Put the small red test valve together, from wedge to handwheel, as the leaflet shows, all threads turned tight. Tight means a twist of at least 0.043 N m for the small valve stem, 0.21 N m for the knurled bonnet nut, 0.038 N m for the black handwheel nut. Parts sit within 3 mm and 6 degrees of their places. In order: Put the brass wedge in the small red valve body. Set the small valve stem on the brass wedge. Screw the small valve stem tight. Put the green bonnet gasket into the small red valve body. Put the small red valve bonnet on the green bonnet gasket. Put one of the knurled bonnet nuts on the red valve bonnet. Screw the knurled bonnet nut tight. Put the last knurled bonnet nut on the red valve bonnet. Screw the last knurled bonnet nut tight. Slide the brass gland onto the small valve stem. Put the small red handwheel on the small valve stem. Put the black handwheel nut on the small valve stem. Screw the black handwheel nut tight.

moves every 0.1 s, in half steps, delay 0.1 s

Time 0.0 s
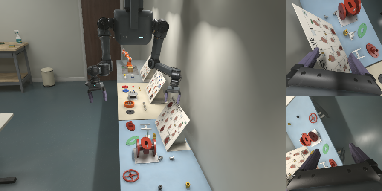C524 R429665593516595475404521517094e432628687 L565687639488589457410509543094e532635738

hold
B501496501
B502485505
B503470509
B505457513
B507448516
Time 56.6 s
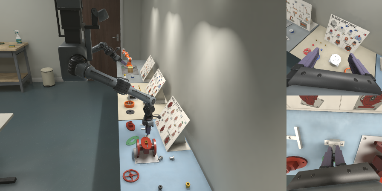C524 R519742613500600500537500407012e471628578 L458657811568564535545500411094e342639794

R500452500
R500446496
R500436489
R498424477
R497418463
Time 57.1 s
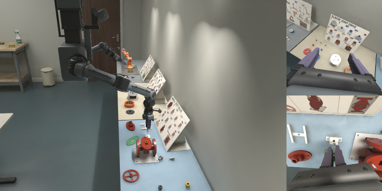C524 R519727612500600500537500407012e471620571 L458657811568564535545500411094e342639794

R496418450500498500500
R495424442
R492442428
R492460415499498503500
R491480407e465480453
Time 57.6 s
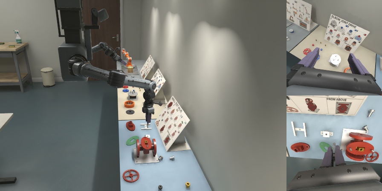C524 R517707597501600500538500407012e464608556 L458657811569564535545500411094e342639794

R492494405500498500500e465488451
R490502405e462494455
R492506409500498500500
R494514427
R496522450
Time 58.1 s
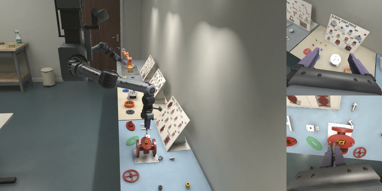C524 R514705571500600500540500408012e454605544 L458658811568564535545500411094e342639795

R497524475
R500520494
R500512500
R500504500
hold
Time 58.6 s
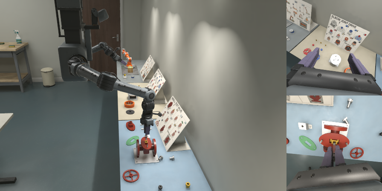C524 R514710565500600500540500408012e452607542 L458657811568564535545500411094e342639795

hold
R500504500
R500510500499498498500
R500516500
R500518500
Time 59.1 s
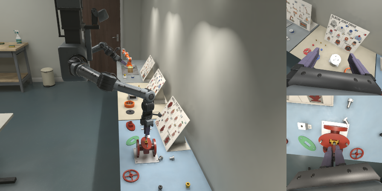C524 R514712564500600500541500409012e452608542 L458657811568564535545500411094e342639795

R502516499
R500512500
hold
hold
R500502500500544500500
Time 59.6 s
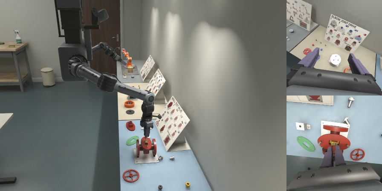C524 R514715564500600500541500409012e453609543 L458657811568564535545500411094e342639795

R500502500500590500500
R500502500500604500500
R500502500500604500500
R500502500500602500500e497510499
R498502501500602500500
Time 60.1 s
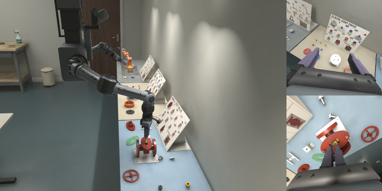C524 R514715564500600500459500409012e452613542 L458657811568564535545500411094e342639795

R498502501500604500500
R500502500500604500500
R500502500500602500500e498508501
R500502500500602500500
R500502500500604500500
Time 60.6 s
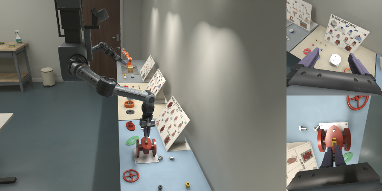C524 R514715564500600499401500484012e451616542 L458657811568564535545500411094e342639794

R501502502500604500500
R499502503500602500500
R500502500500602500500
R500502500502604499500e497506497
R500502500499604498500
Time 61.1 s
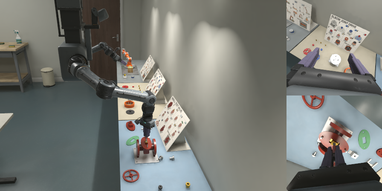C524 R514715564499600500433500574012e450619542 L458658811568564535546500411094e342639794

R501502502500604500500
R501502502500604500500
R500502500500602500500
R500502500501602497500
R500502500499604498500e495508498
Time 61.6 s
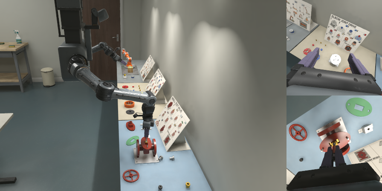C524 R514715564499600500526500597012e450622542 L458657811568564535545500411094e342639794

R500502500500596500510
R502502499500558500500
R500502500500520500500
hold
hold
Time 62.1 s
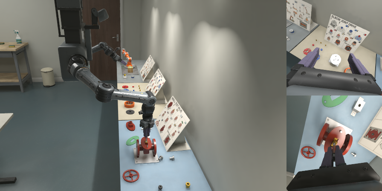C524 R514715564500600500574500567013e449624542 L458657811568564535545500411094e342639794

hold
R500500500500492500500
R500500500500456500500
R500500500502416499500
R500500500502400499500e504486499
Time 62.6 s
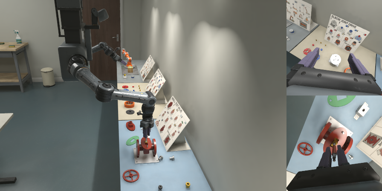C524 R514715564500600500556500583022e449624542 L458657811568564535545500411094e342639794

R500500500500398500500
R502498499500398500500
R500500500500398500500
R500500500500398500500
R500500500500398500500e502484499
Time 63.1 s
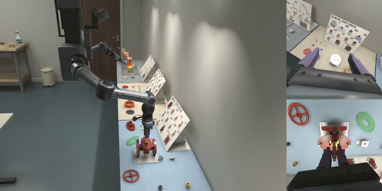C524 R514715564499600500462500592022e450621542 L458657811568564535545500411094e342639794

R500500500500396500500
R500498500500398500500
R500500500500398500500
R500500500500398500500
R500500500500398500500
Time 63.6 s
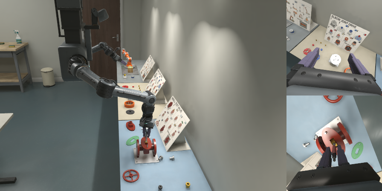C524 R514715564499600500402499519022e451618542 L458657811568564535545500411094e342639794

R500500500500398500500e503482501
R500500500500398500500
R503500501502398499500
R500500500502398499500
R500500500499396498500
